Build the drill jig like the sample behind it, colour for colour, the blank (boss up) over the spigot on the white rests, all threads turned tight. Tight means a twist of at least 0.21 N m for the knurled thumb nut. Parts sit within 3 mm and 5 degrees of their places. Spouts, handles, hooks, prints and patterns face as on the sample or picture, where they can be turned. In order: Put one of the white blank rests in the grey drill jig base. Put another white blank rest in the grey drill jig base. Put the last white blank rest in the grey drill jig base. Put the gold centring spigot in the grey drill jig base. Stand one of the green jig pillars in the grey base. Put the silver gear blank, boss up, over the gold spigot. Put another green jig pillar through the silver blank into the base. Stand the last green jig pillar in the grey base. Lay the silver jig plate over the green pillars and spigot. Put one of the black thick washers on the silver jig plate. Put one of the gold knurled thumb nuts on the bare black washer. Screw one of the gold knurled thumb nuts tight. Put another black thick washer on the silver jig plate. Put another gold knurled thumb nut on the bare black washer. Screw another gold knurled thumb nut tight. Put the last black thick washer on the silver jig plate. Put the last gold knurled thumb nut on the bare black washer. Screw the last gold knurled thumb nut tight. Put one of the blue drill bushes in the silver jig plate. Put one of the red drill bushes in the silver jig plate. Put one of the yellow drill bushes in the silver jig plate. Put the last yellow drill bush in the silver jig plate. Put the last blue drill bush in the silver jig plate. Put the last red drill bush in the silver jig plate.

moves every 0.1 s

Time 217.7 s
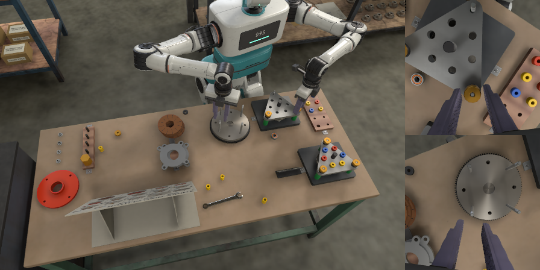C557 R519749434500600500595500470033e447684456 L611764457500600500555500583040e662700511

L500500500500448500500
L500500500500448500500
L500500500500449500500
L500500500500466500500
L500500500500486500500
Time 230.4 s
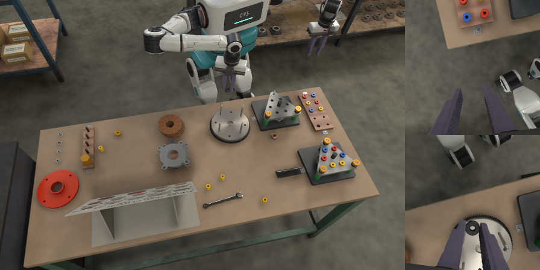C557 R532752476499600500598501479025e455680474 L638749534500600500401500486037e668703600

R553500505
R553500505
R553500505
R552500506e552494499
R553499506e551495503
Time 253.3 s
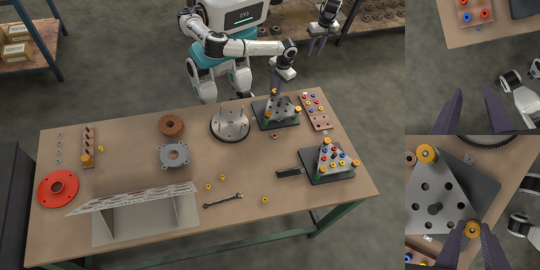C557 R587763483500600500455500589029e513685473 L638749534500600500401500486037e668702600

R499500500500552500500
R499500500500552500500
R499500500500552501500
R499500500500552501500e502489505
R499500500500552500500
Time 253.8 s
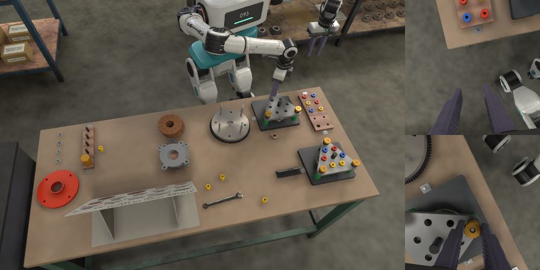C557 R587764483500600500550500587029e513681475 L638749534500600500401500486037e668702600

R499500500500552500500
R499500500500552500500
R499500500500552500500
R499499500500552501500e504487508
R500499500500552501500
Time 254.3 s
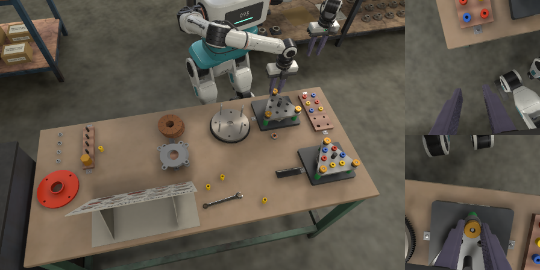C557 R587764483500600500600500507029e514675478 L638749534500600500401500486037e668702600

R500499500500552500500
R500499500500552500500
R500499500500549501500
R500499500500531501500
hold
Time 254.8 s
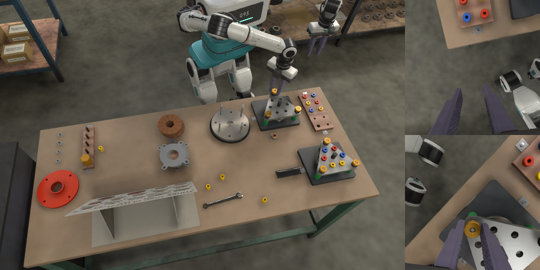C557 R587764483500600500571500430029e516670482 L638749534500600500401500486037e668702600

hold
R500499500500500500500
hold
hold
R500499500500500500511
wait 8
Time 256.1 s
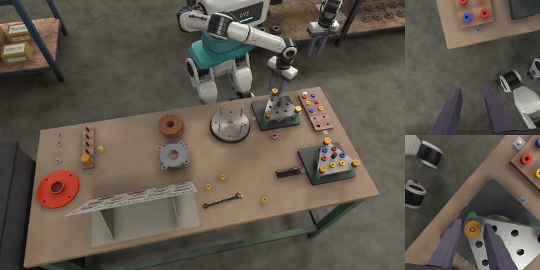C557 R587763483500600500570500429040e516670482 L638749534500600500401500486037e668702600

hold
R500501500500496500500
R500501500500478500500
R500500500500459500500
R499500500500450500500
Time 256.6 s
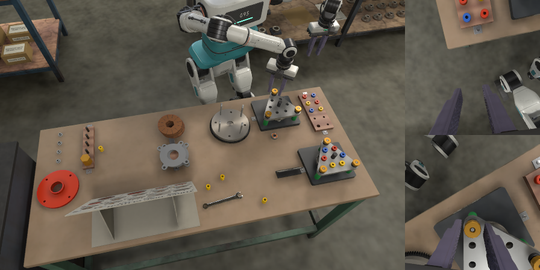C557 R587763483500600500593500463040e515672480 L638749534500600500401500486037e668702600

R500500500500448500500
R500500500500448500500
R500500500500448500500
R500500500500448500500e498508496
R500500500500448500500
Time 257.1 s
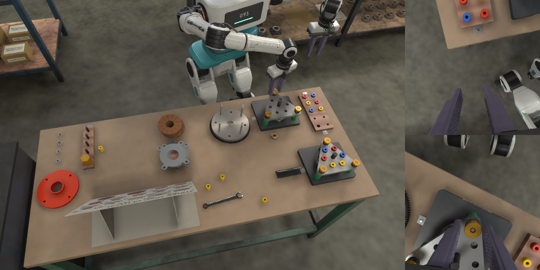C557 R587763483500600500582500557040e514678477 L638749534500600500401500486037e668702600

R500500500500448500500
R500500500500448500500
R500500500500448500500
R500501500500448500500
R500500500501448500500
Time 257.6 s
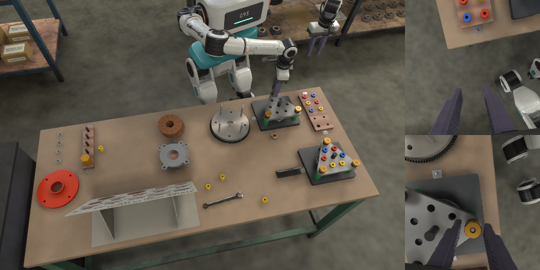C557 R587763483500600500498500600040e513683474 L638749534500600500401500486037e668702600

R500500500501448500500e500505498
R500500500500448500500
R500500501500448500500
R500500500500448500500
R500500499500448499500
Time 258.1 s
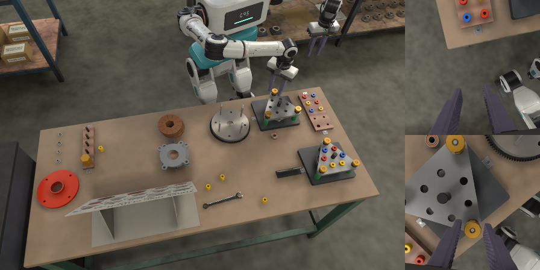C557 R587763483500600500416500554040e513687473 L638749534500600500401500486037e668702600

R500500500500448500500
R500500500500448500500
R500500501500448500500
R500501500500448500500
R500500500500448500500e502503500
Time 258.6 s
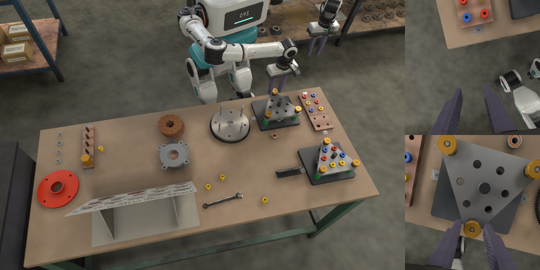C557 R587763483500600500408500460040e512692472 L638749534500600500401500486037e668702600

R500500500500449500500
R500500500500448500500
R500500500500448500500
R500500500500448500500
R500500500500452500500
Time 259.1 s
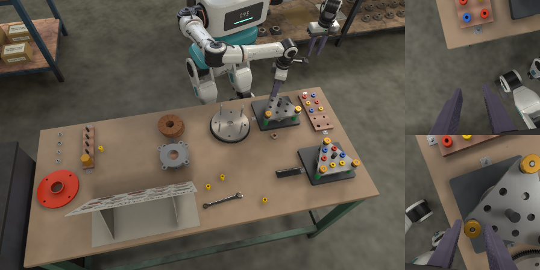C557 R587763483500600500482500402040e512694471 L638749534500600500401500486037e668702600

R500500500500470500500
R500500500500489500500
hold
R500500500500500500460
hold
hold
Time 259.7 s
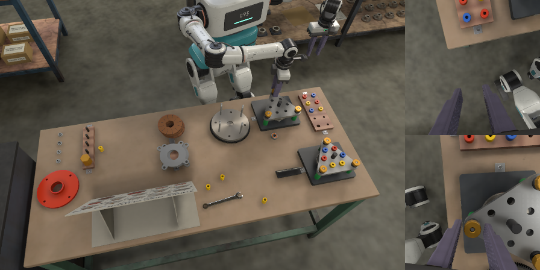C557 R587763483500600500500500400040e512695471 L638749534500600500401500486037e668702600

hold
hold
hold
R500500500500504500500
R500500500500522500500e501495501
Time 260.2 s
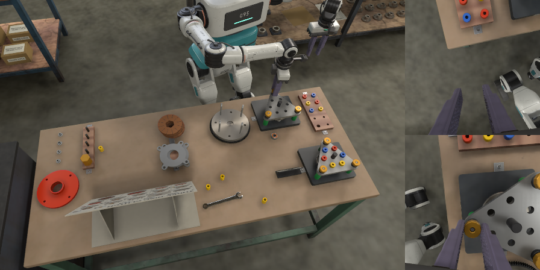C557 R587763483500600500493500400029e512695471 L638749534500600500401500486037e668702600

R500500500500542500500
R500500500500550500500
R500500500500552500500
R500500499500552500500
R500500499500552501500
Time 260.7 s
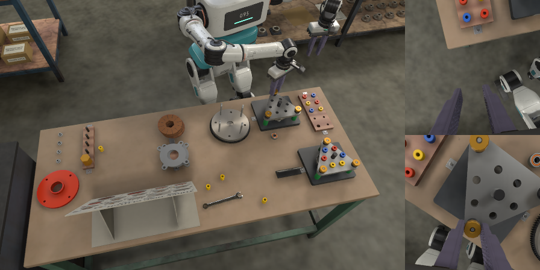C557 R587763483500600500415500447029e512692471 L638749534500600500401500486037e668702600

R500500499500552501500e501492502
R500500499500552501500
R500500499499552501500
R500500499499552501500
R499500499500552501500
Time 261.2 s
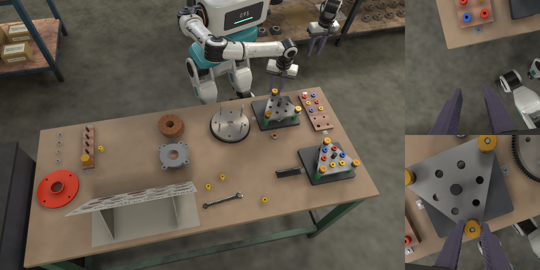C557 R587763483500600500409500541029e512689472 L638749534500600500401500486037e668702600

R499500499500552501500
R499500499500553501500e501491503
R499500499500553501500
R499500500500552501500
R499500500500552501500
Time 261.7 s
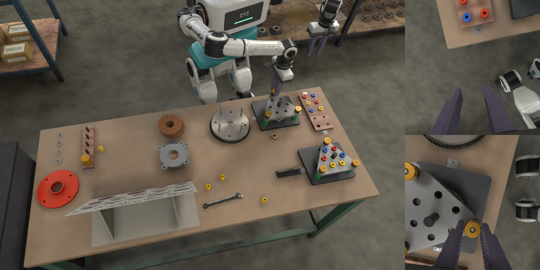C557 R587764483501600500483500599029e513685473 L638749534500600500401500486037e668702600

R499499500500552501500
R499499500500552501500e502489505
R499499500500552501500
R499499500500552500500
R499499500500552500500
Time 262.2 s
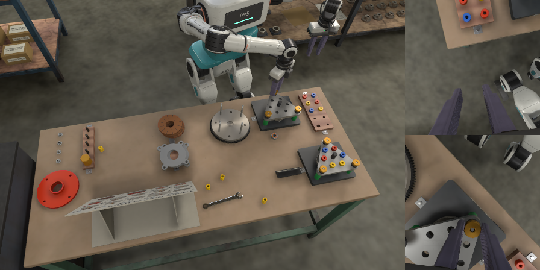C557 R587764483500600500573500569029e513680475 L638749534500600500401500486037e668702600

R499499500500552500500
R499499500500552500500
R499499500500552500500e504487507
R500499500500552500500
R500499500500552500500
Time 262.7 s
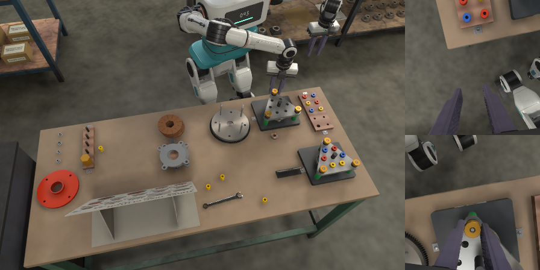C557 R587764483500600500597500478029e515674478 L638749534500600500401500486037e668702600

R500499500500552500500
R500499500500549500500
R500499500500530500500
R500499500500510500500
hold
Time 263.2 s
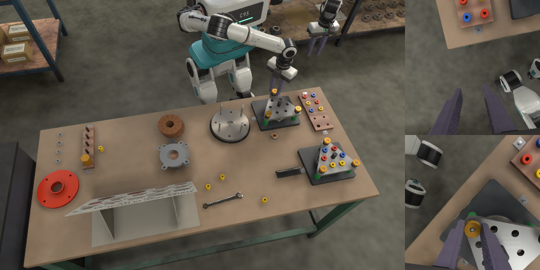C557 R587764483500600500570499429029e516670481 L638749534500600500401500486037e668702600

hold
R500499500500500500511
hold
hold
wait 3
R500500500500488501500
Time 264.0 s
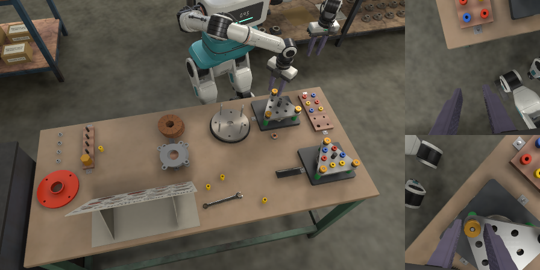C557 R587763483500600500570499429040e516670481 L638749534500600500401500486037e668702600

R500500500500468500500
R500501500500453500500
R499500500500448500500
R500500500500448500500
R500500500500448500500e498509495
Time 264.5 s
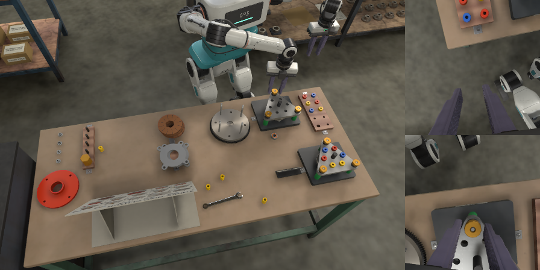C557 R587763483500600500600500502040e514676478 L638749534500600500401500486037e668702600

R500500500500448500500
R500500500500448500500
R500500499500449500500
R500500500500449500500
R500500500501448500500
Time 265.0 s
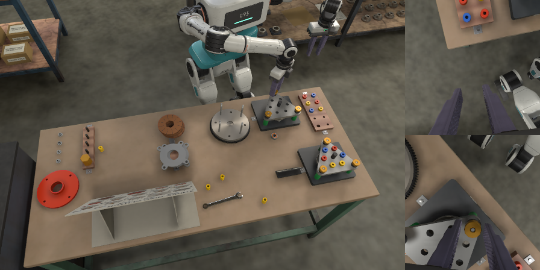C557 R587763483500600500554500584040e513681475 L638749534500600500401500486037e668702600

R500501500500448500500
R500500500500448500500e499505498
R500500501500448500500
R500500500500448500500
R500500499500448500500
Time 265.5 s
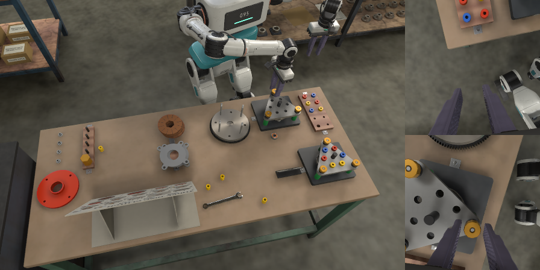C557 R587763483500600500460500592040e513686473 L638749534500600500401500486037e668702600

R500500500501448500500
R500500500501448500500
R500500500500448500500
R500500500500448500500e500504499
R500501500500448500500
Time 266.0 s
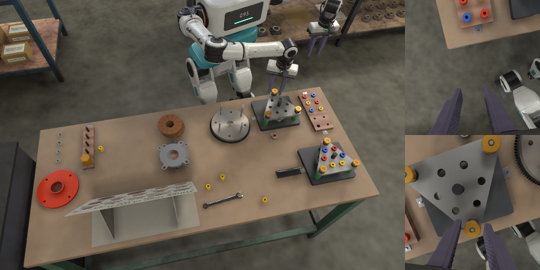C557 R587763483500600500402500518040e512690472 L638749534500600500401500486037e668702600

R500500500500448500500
R500500500500448500500
R500500500500448500500
R500500500500448500500
R500500500500448500500e500501500
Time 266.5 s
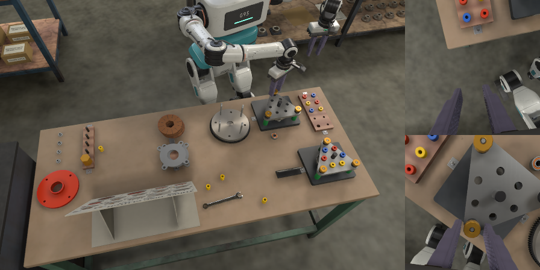C557 R587763483500600500431500428040e512693471 L638749534500600500401500486037e668702600

R500500500500448500500
R500500500500448500500
R500500500500460500500
R500500500500481500500
R500500500500495500500
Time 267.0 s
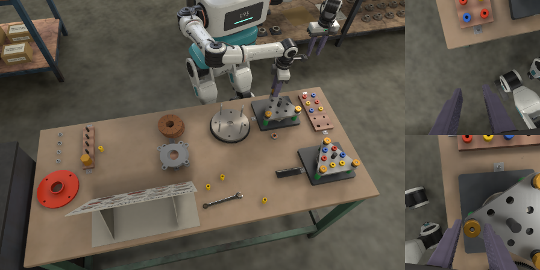C557 R587763483500600500499500400040e512694471 L638749534500600500401500486037e668702600

hold
R500500500500500500460
hold
hold
hold
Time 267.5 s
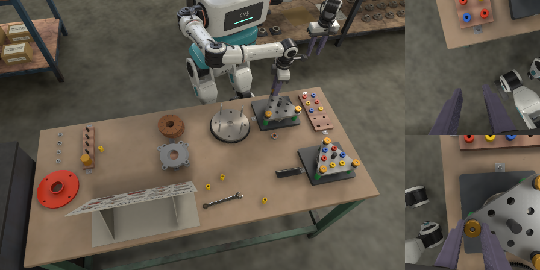C557 R587763483500600500500500400029e512694471 L638749534500600500401500486037e668702600

hold
hold
R500500500500512500500
R500500500500533500500
R500500500500547500500
R500500500500551500500
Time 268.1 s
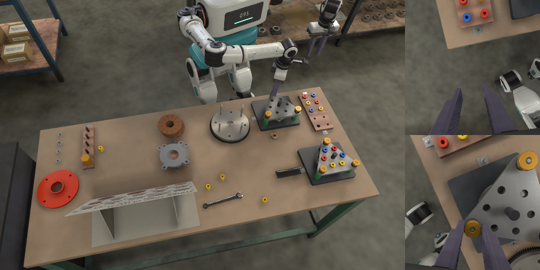C557 R587763483500600500459500409029e512694471 L638749534500600500401500486037e668702600

R500500500500552500500
R500500500500552500500e501491502
R500500499500552500500
R500500499500552501500
R500500499500553501500
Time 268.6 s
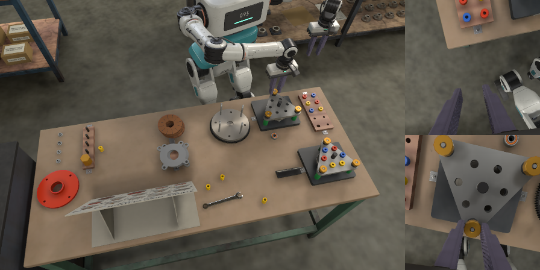C557 R587763483500600500401500483029e512690472 L638749534500600500401500486037e668702600

R500500499500553500500
R499500499500552501500
R499500499500552501500
R499500499500552501500
R499500500500552501500
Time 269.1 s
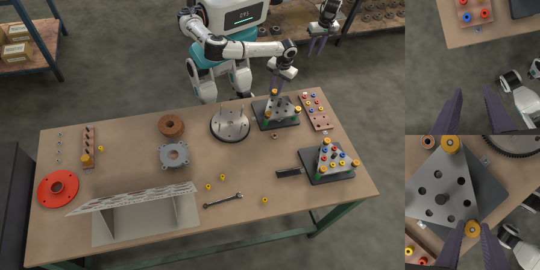C557 R587763483501600500431500573029e512688472 L638749534500600500401500486037e668702600

R499500500500552501500e502489504
R499500500500552501500
R499500500500552501500
R499500500500552501500
R499499500500552501500
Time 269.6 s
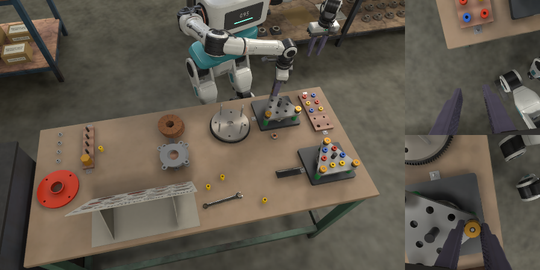C557 R587764483501600500522500597029e513683474 L638749534500600500401500486037e668702600

R499499500500552501500
R499499500500552500500 L500500500
R499499500500552500500
R499499500500552500500e503487506
R499499500500552500500
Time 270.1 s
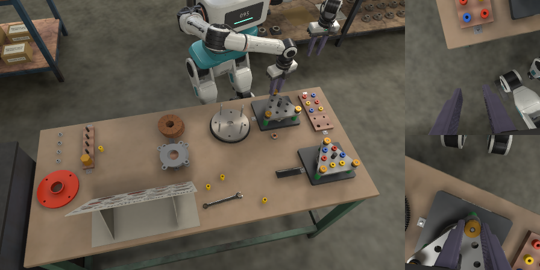C557 R587764483500600500593500536029e514678476 L638749534500600500401500486037e668702600

R500499500500553500500
R500499500500553501500
R500500500500553501500
R500500500500554500500
R500500500500541500500
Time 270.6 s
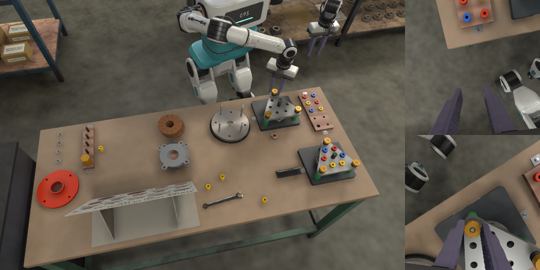C557 R587764483500600500582500443030e515672480 L638749534500600500401500486037e668702600

R500499500500521500500
hold
hold
R500500500500500500510
R500500500500500500508
hold
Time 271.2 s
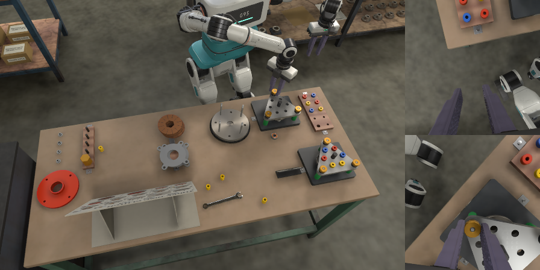C557 R587764483500600500570500429029e516671481 L638749534500600500401500486037e668702600

hold
hold
hold
R500498500 L500500499500499500495
R500492500 L501501493500498500500
